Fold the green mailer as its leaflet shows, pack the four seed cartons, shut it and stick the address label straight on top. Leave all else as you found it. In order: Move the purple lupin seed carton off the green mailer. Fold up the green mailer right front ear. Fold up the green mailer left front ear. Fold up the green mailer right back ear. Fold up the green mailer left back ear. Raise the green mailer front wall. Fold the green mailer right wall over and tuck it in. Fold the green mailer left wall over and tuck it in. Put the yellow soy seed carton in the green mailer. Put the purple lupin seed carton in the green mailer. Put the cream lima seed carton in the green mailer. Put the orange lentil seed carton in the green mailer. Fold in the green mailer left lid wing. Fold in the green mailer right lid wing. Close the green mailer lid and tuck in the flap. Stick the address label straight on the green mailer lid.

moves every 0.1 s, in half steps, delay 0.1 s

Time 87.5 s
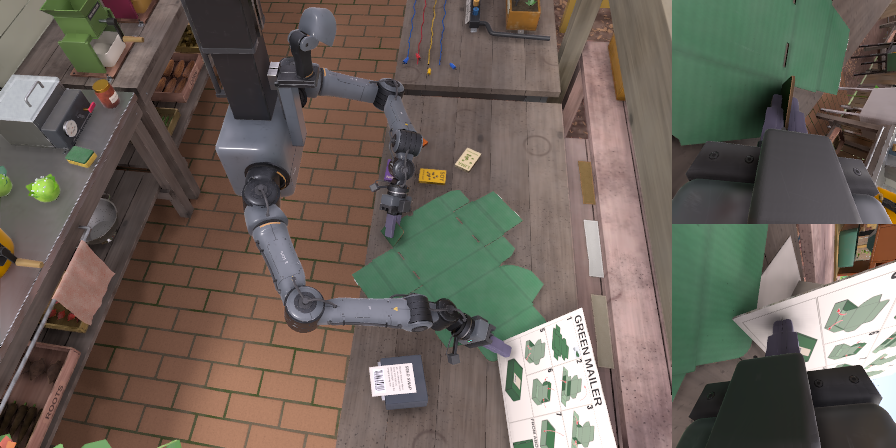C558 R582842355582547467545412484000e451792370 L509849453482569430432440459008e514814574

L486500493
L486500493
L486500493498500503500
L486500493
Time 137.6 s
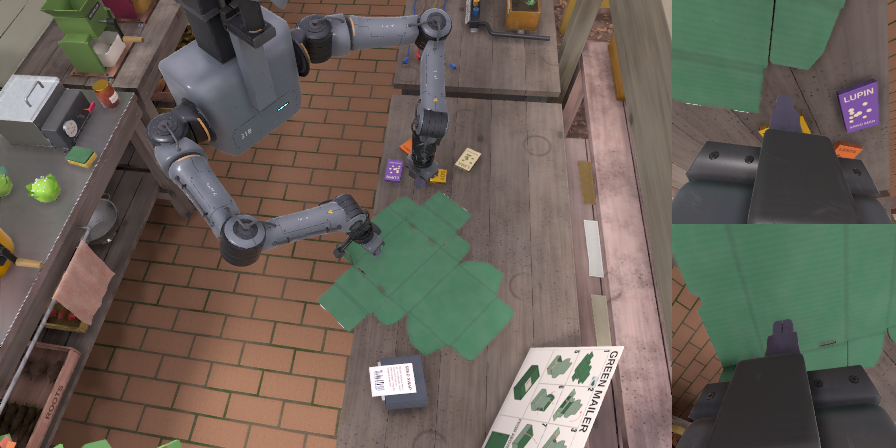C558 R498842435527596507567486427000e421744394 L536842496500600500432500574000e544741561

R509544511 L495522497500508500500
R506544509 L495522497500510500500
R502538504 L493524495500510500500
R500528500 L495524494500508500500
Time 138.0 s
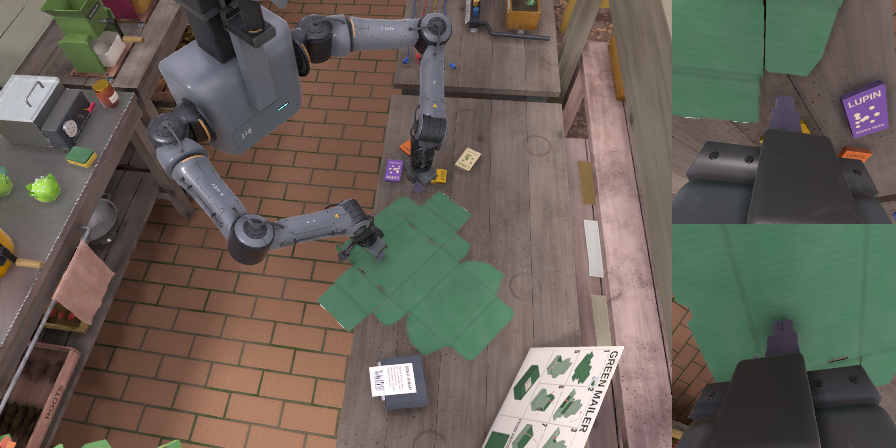C558 R499851437526596507568486428000e424750397 L534847495500600500438500578000e544743559

R501520498 L495524494500508500500
R501520498 L495522497500506500500
R500522500 L497520498500504500500
L495516497
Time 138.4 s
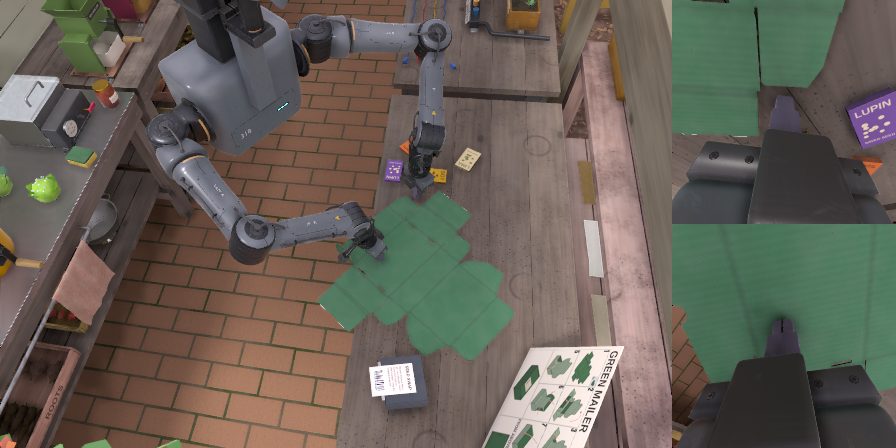C558 R499853437526596507568487428001e425752398 L533853494500600500442500582000e544746556

L492510494
L491504492
L488500489
L488500489
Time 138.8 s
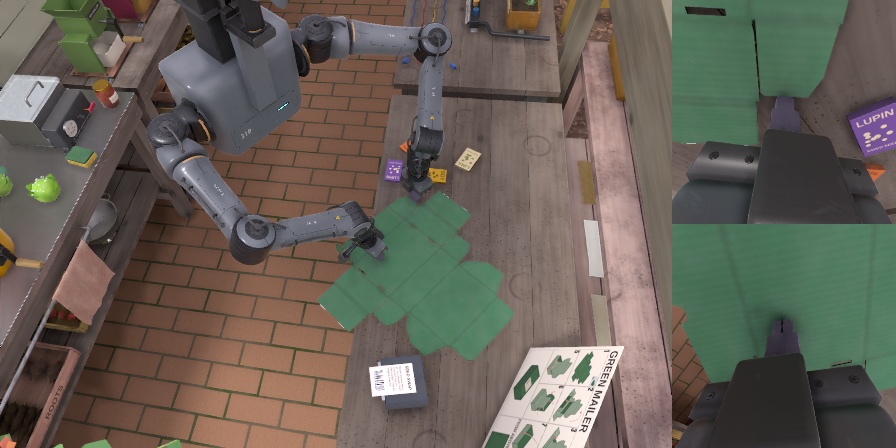C558 R499853437526596507568487428001e425752398 L532854492500600501442500582000e544747554

L486500488
L486500488493500500500
L486498488486500495500e499494519
L486498488480498491500
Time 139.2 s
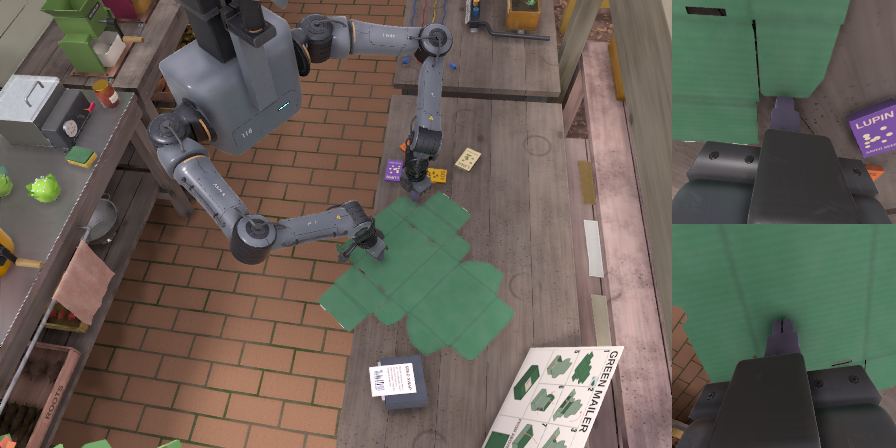C558 R499853437525596506568487428001e425752398 L532854492503600499442502581000e544748554

L486496488475496487500
L486496488471496485500
L486494488471494485500
L485494490478488487500
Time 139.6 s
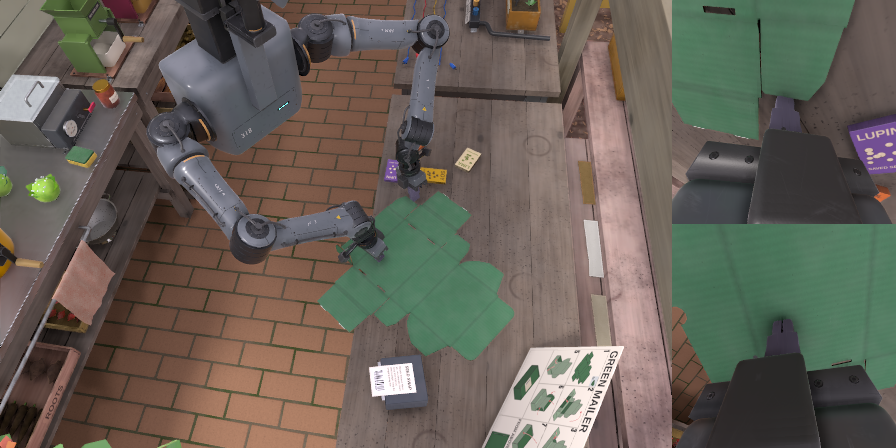C558 R499853437526596506568486428000e425751398 L531854492516597483441523577000e543747563

L486492493483482493500
L484490491488482499500
L485486490491486506500
L485478487490496510500
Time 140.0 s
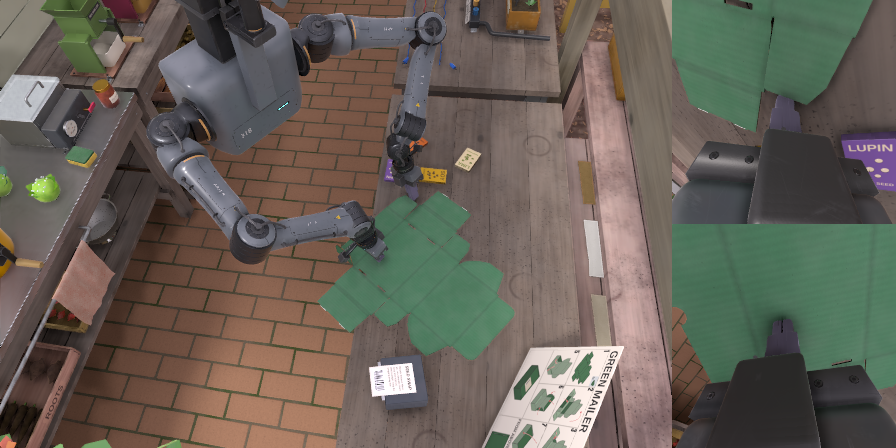C558 R499853437526596506568486428000e425751398 L531852492525594477433534566000e541748569

L483470483488508514500
L475466476487514518500
L467468467490516522500
L457480460491514523500
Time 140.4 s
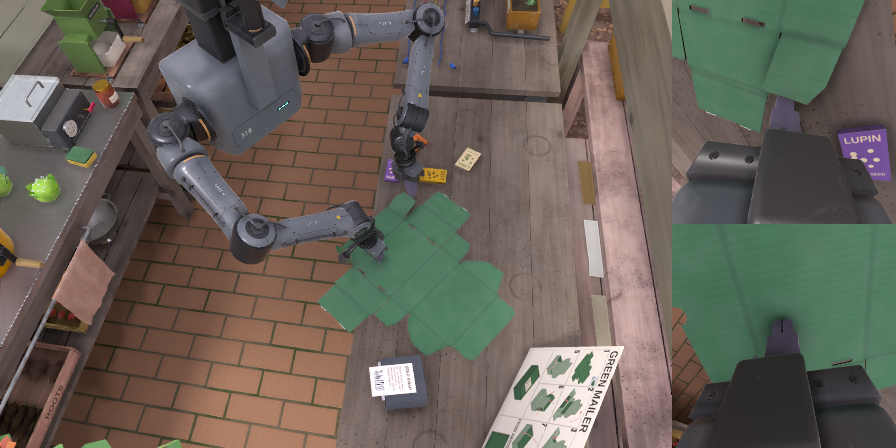C558 R499853437526596506568486428000e425751398 L528845490514594470433531567000e540745574

L453490455490512525500
L454500458490510525500e506504477
L457508460491506523500
L459516461491504523500
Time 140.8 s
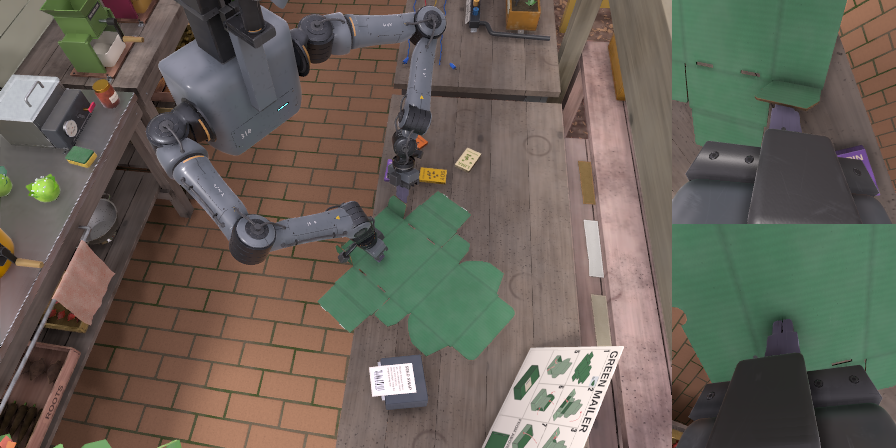C558 R499853437526596506568486428000e425752398 L517844479492592463433523571000e542746569

L461524465494504523500
R501520503 L469526474499504516500
R501518503 L477526481499502512500
R501506503 L485520490502500508500
